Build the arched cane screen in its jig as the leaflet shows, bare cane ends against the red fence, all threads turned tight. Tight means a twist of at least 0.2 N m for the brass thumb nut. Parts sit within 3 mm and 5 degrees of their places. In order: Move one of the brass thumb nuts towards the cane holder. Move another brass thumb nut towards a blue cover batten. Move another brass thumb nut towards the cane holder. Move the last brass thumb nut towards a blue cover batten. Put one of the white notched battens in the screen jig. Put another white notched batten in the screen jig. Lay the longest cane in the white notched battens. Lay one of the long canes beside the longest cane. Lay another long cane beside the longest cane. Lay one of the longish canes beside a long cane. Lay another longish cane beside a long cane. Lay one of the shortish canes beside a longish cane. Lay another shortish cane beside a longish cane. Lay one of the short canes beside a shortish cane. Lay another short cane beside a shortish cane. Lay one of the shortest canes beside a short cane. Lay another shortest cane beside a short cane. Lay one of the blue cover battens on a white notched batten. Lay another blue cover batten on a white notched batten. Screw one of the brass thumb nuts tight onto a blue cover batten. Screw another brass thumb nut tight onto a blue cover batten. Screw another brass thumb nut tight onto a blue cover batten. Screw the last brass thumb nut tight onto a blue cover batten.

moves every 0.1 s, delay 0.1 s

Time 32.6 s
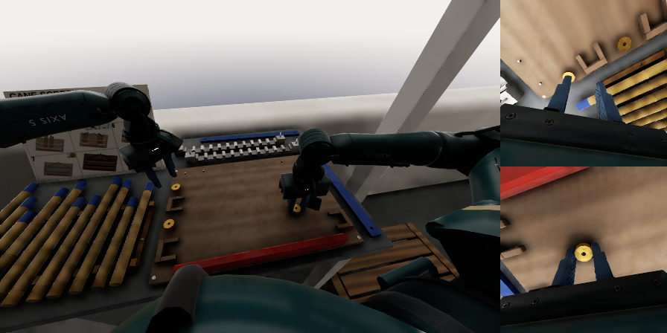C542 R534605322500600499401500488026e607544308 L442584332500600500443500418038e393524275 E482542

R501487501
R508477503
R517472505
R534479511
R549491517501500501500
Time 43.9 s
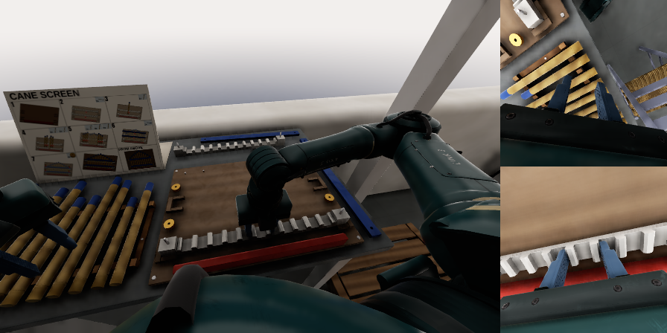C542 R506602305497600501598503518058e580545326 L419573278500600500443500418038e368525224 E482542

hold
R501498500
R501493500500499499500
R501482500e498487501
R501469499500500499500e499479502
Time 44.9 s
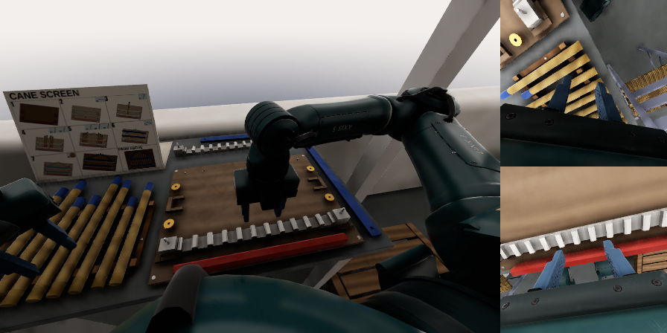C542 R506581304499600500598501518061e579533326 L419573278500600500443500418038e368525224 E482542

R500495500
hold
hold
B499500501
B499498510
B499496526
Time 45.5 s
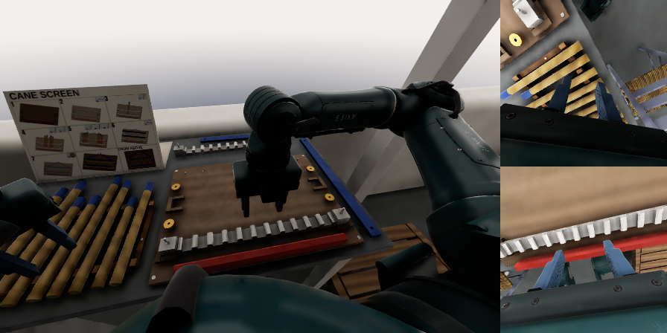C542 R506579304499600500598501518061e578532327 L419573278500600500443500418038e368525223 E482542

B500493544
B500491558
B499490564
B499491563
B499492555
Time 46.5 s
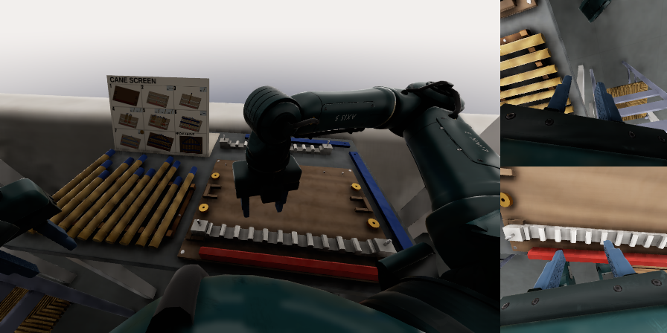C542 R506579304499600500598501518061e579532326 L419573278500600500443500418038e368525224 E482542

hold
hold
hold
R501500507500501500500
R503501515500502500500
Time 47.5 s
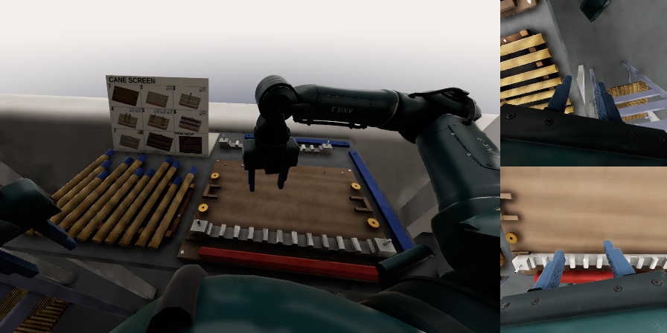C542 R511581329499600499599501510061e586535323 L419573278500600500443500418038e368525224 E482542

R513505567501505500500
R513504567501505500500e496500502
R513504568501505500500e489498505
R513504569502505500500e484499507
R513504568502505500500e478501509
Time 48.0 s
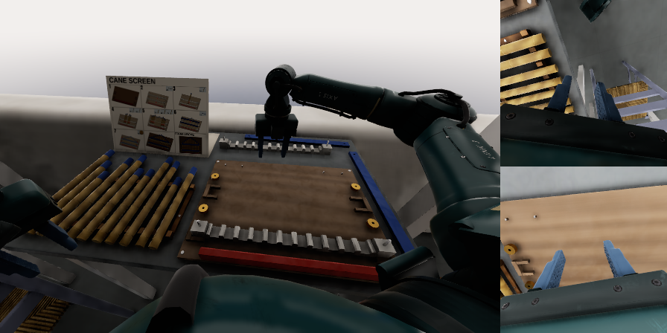C542 R519583364500600499600500501061e583536325 L419573278500600500443500418038e368525224 E482542

R512504565501504500500e473499509
R511504561501504500500
R509504554502504500500
R507506547502504500500
R505507538502504500500
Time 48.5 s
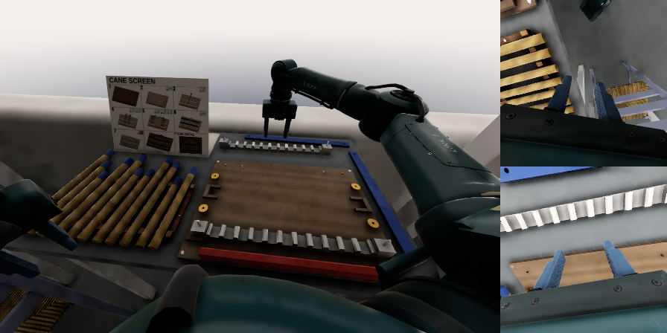C542 R525586392500600499600500494061e569536329 L419573278500600500443500418038e368526224 E482542

R503509525502503500500
R501509514501502500500
R500506506
hold
hold
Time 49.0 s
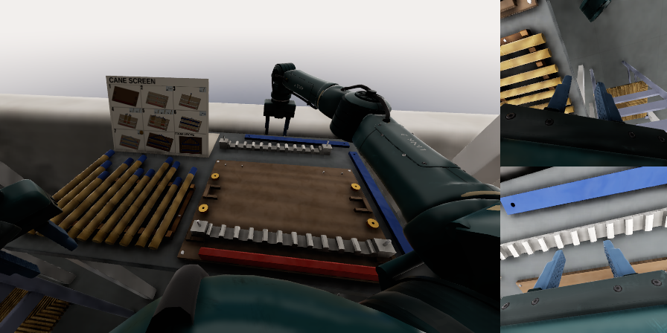C542 R527590401500600499600500490061e555537331 L419573278500600500443500418038e368526224 E482542

hold
R500505501
R500512502501501500500
R500520502
R501526501
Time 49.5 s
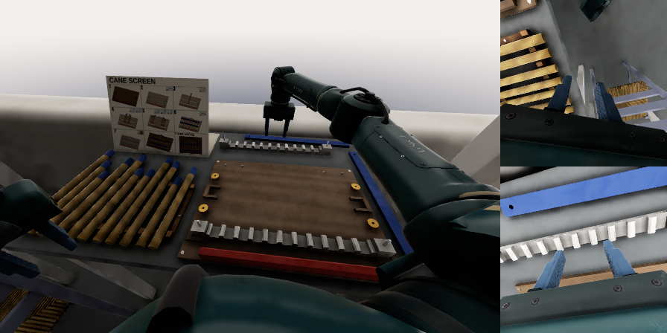C542 R527594401500600501599500489061e555539331 L419573278500600500443500418038e368526224 E482542

R500527501
R500524501
R500518501
R500514500
R500508500
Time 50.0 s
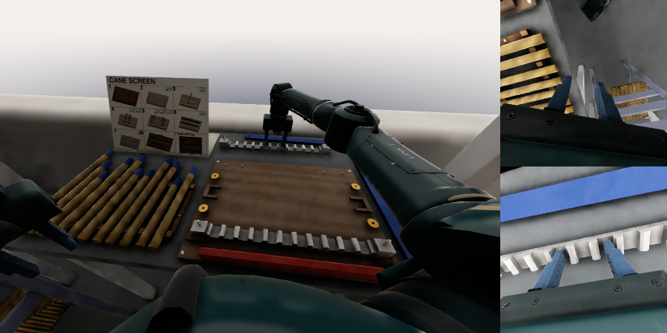C542 R527606401500600500599500489061e553545331 L419573278500600500443500418038e368526224 E482542

hold
hold
R500500500500500500460
R500500500500500500460
R500500500500500500460
R500500500500500500460
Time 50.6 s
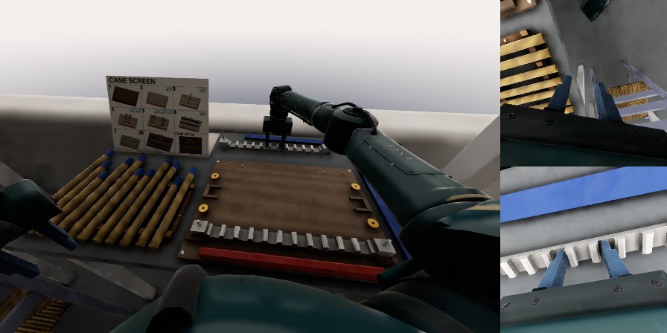C542 R527607402500600501599500489049e553545331 L419573278500600500443500418038e368526224 E482542

R500500500500500500490
R500500500500500500490
R500500500500500500490
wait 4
R500494500
R500486499
R500473495
R500464489
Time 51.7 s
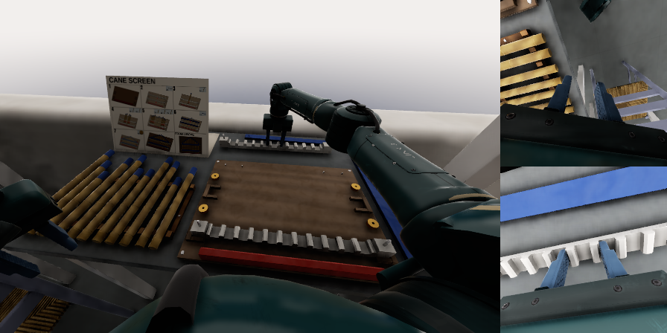C542 R527601401500600501599500489048e556543331 L419573278500600500443500418038e368526224 E482542

R501470476498500500500
R501482463496500500500
R501492453495500500500
R501497447495500500500
R501500443495500500500
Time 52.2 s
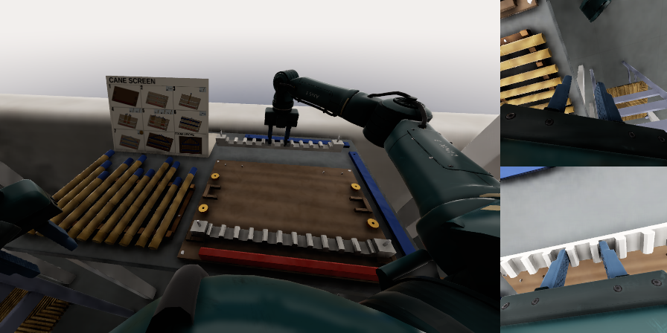C542 R527592382500600496599499489048e577540327 L419573278500600500443500418038e368526224 E482542

R500501442494500500500
R500500443494500500500
R500500443494500500500
R501501443495499500500
R501501444494499500500
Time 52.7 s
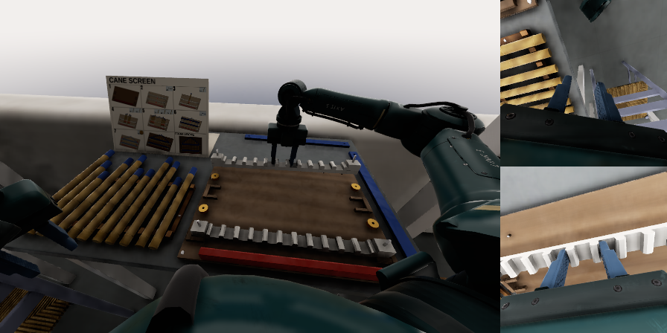C542 R527592352500599489599499489048e592541320 L419573278500600500443500418038e368526224 E482542

R500503448495500500500
R500507454496500500500e514500491
R500511468497500500500
R500512486
R499510497
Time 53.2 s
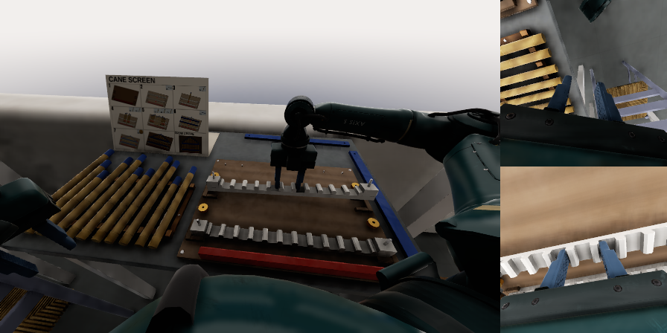C542 R528595333500599484599498489048e599542316 L419572278500600500443500418038e368525224 E482542

hold
hold
hold
R499503502500501501500
R498506504501501502500
R499506503
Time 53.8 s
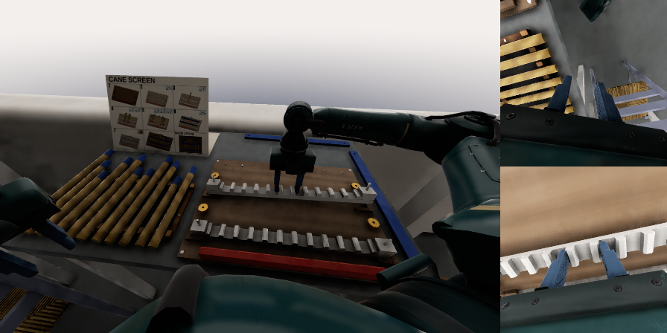C542 R527598333499599483599499488048e599543316 L419572278500600500443500418038e368525224 E482542

R499504501
R498502500
R497501500500500501500
R498501500
R499502501500500501500
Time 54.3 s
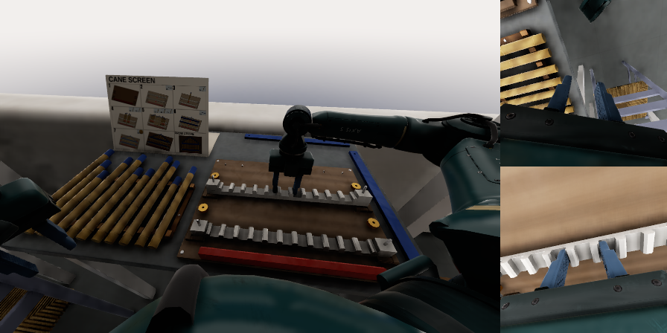C542 R526600334498599484599500488048e598543316 L419572278500600500443500418038e368525224 E482542

R499501502501500501500
R500501503
R500501503504501500500
R500503501507500499500
R500504500510500499500
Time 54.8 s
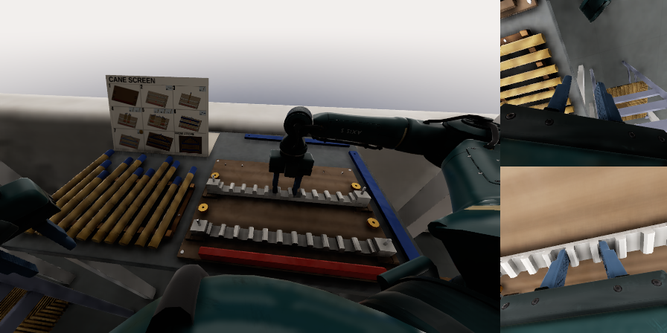C542 R527601334497599487599502488048e599544316 L419572278500600500443500418038e368525224 E482542

R500504500510500499500
R500503500508500500500
R500502499506500500500
R500501500503500500500
hold
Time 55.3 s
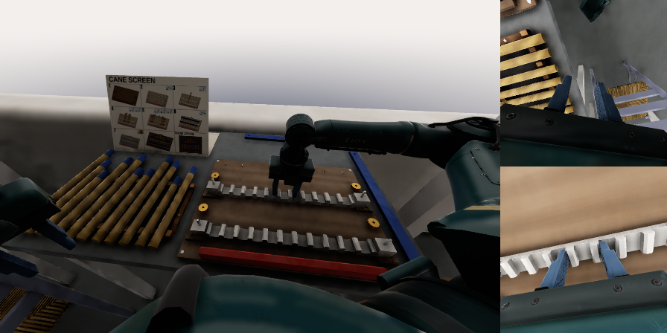C542 R527602334499600502599501489048e600544315 L419572278500600500443500418038e368525224 E482542

R500500500
hold
R500501500500500501513
hold
hold
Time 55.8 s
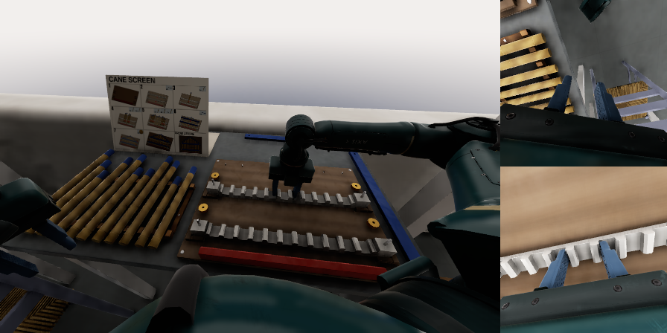C542 R526602334498600502599502489059e601544315 L419572278500600500443500418038e368525224 E482542

hold
R501499499
R501494499
R500485500
R501471499
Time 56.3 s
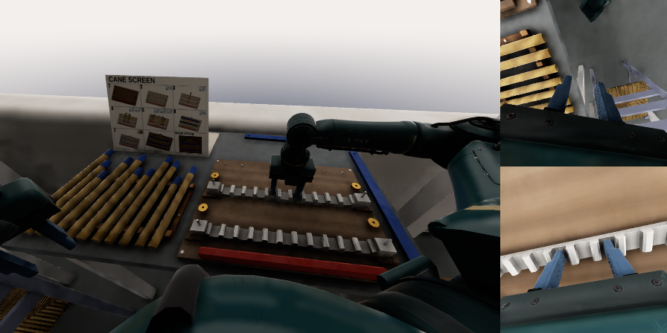C542 R527599334498600502599502489061e601543314 L419572278500600500443500418038e368525224 E482542

R504459495
R510454486500500499500
R516456477
R521466470499500499500
R523477467
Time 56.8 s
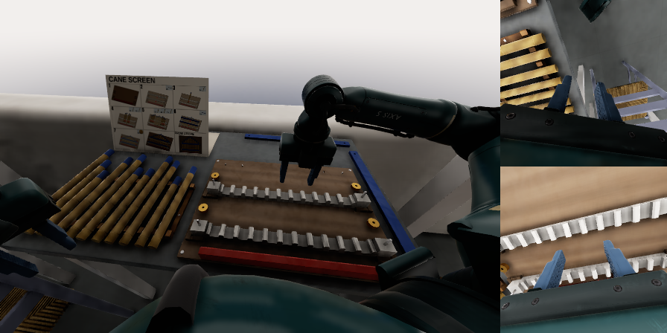C542 R533578325499600502599502488061e607536309 L419572278500600500443500418038e368525224 E482542

R519488472499500499500e516492482
R512494482499500499500e511495488
R506498491
R502500497
hold
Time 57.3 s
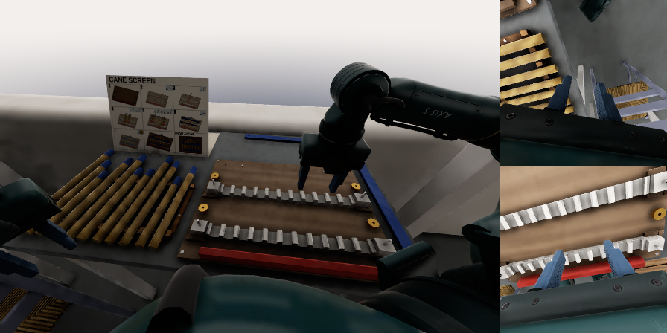C542 R538574317499600501599501488061e612534304 L419573278500600500443500418038e368525224 E482542

hold
B500500497
B499499488
B498498476
B498497463
B497496451
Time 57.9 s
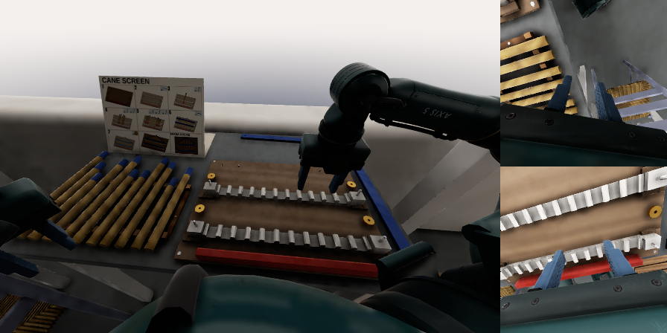C542 R538574317500600501599501488061e613534302 L419573278500600500443500418038e368525226 E482542

B496495440
B495494433
B495494427
B495494423
B495494422
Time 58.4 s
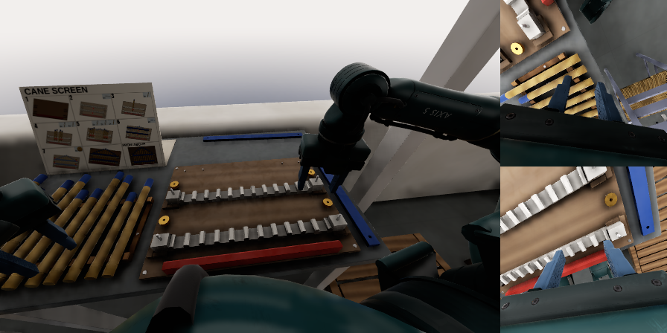C542 R538574317499600501599501488061e614534300 L419573278500600500443500418038e368525228 E482542

B495494423
B495494426
B495494430
B496495438
B497496448
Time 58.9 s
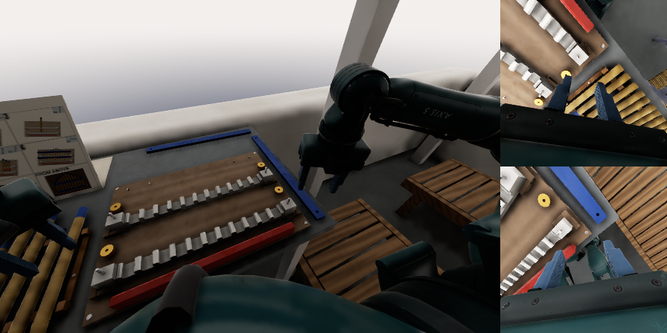C542 R538574317499600501599501488061e614534301 L419573278500600500443500418038e368525227 E482542

B497496459
B498497470
B499499483
hold
hold
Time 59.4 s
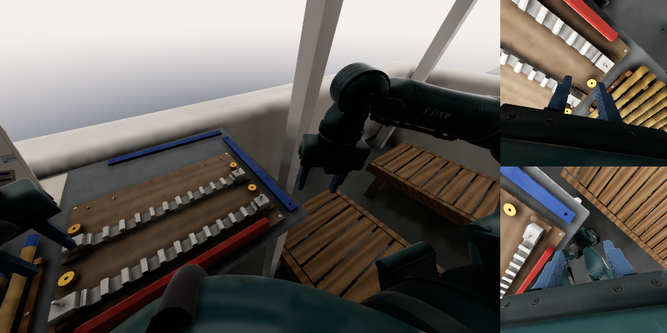C542 R538574317499600501599501488061e612534304 L419573278500600500443500418038e368525224 E482542

hold
hold
E501500
E516500
E544500
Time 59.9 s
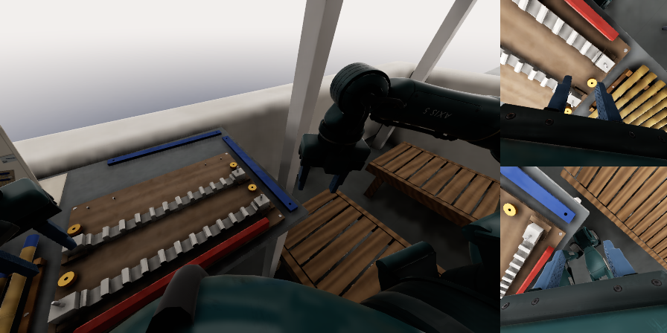C542 R540574316499600501599501487061e613534302 L420573279500600500442500418038e368525225 E483542

E578500
E606500
E618500
E612500
E587500
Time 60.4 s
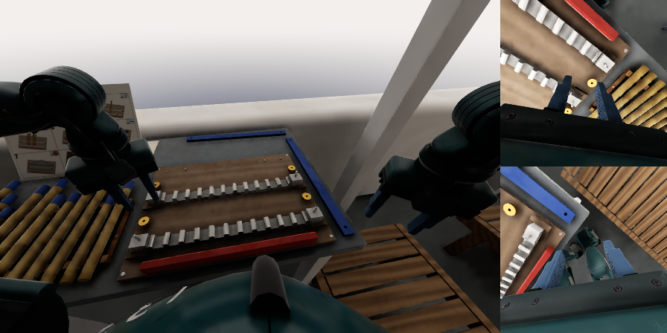C542 R576574287500600501581501441061e633534239 L453573312500600500410500456038e382525290 E512542

hold
hold
hold
hold
hold
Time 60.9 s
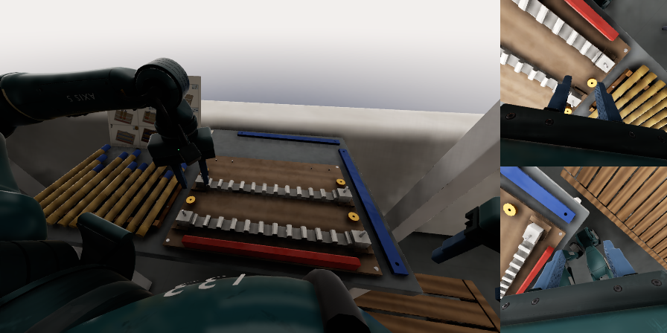C542 R585574272500600501569501427061e633534215 L468573319500600500404500473038e394525310 E522542

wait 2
L494501501500493500489
L487501503500485500500
L475503506500476500500
L463504509500470500500
L451505511500467500500
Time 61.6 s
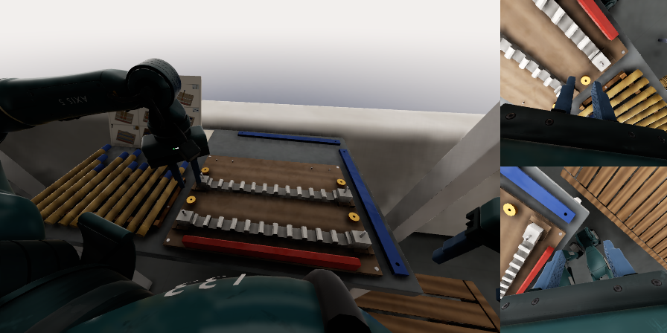C542 R585574272500600501569501427061e633534215 L461573321500600500414500449027e386531302 E522542

L443506513500466501500
L440507514500466501500
L439507514500466501500
L439507514500466501500e488523462
L438506514500466501500
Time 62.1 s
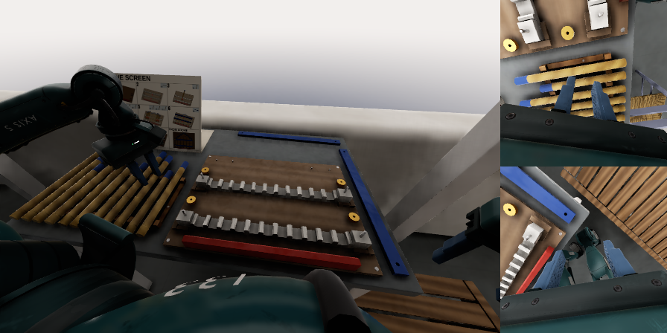C542 R585574272500600501569501427061e633535215 L431577328501600500460500409027e375544279 E522542

L438507515500466501500
L438507515500466501500e495498476
L439506515500466501500e496491481
L438506515501466502500e497491485
L438506515501466502500e499495494
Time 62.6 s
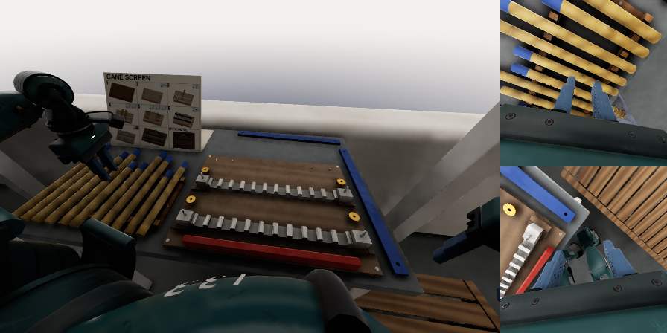C542 R585574272500600501569501427061e633534215 L398580335501600499521499402027e372545267 E522542

L438506515500466501500
L438506516500466501500
L439507516501466501500
L439507516501466501500
L441507516501467501500e504496523
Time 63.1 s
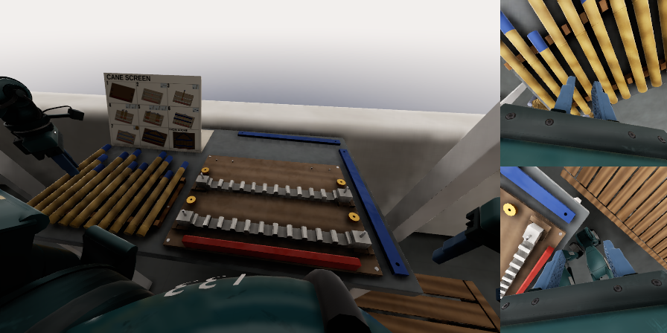C542 R585574272500600501569501427061e633534215 L365584342501600499575499433027e372542270 E522542

L448507515500467502500e506497525
L457508513501467502500e506497525
L471508509501473502500
L484508506501481501500
L495504504500490501500
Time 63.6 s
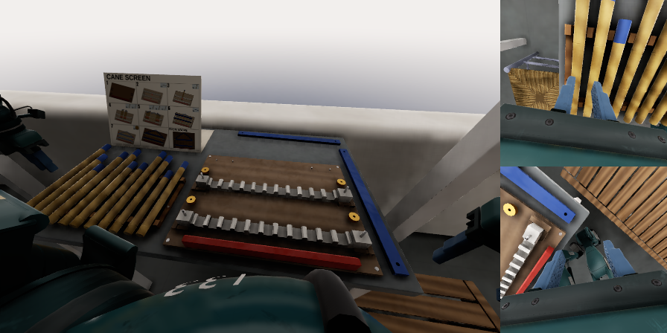C542 R585574272500600501569501427061e633534215 L343588348500600500599499483027e375541281 E522542

L499501502
L500500501
hold
L500501501
L500505501
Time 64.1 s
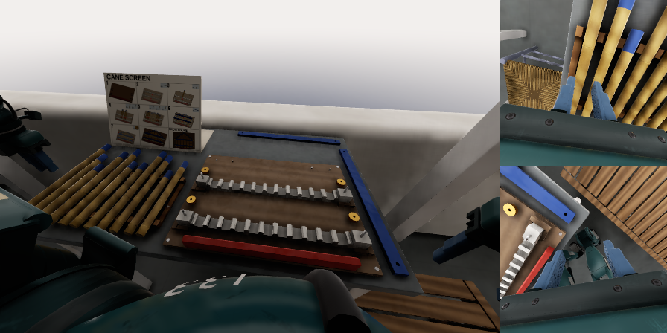C542 R585574272500600501569501427061e633534215 L342589348500600500599500488027e375540281 E522542

L499510501
L498517502501501500500
L498522503
L499524502
L500521501500501500500
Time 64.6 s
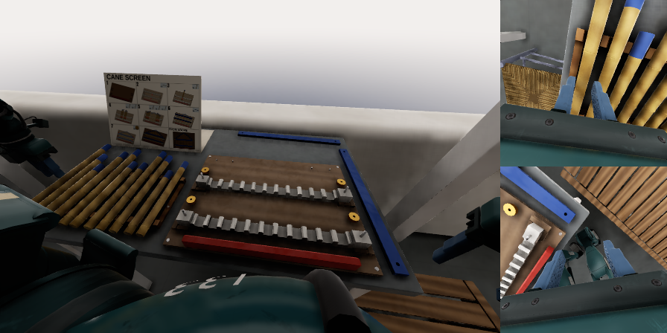C542 R585574272500600501569501427061e633534215 L341598349500600500599500487027e375541282 E522542

L500517500
L500512499
L499507500
hold
L500500500
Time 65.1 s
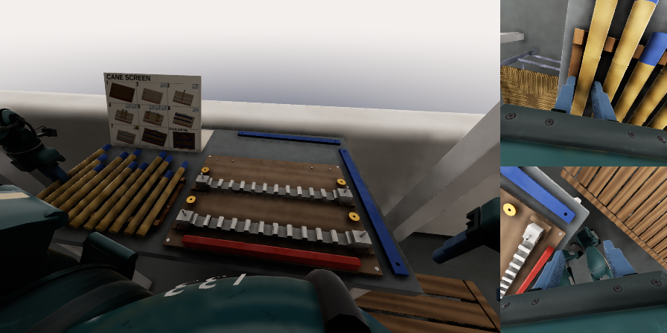C542 R585574272500600501569501427061e633534215 L341604349500600500599500487027e376541283 E522542

L501499500500500500473
L500499500
hold
L500500500
hold
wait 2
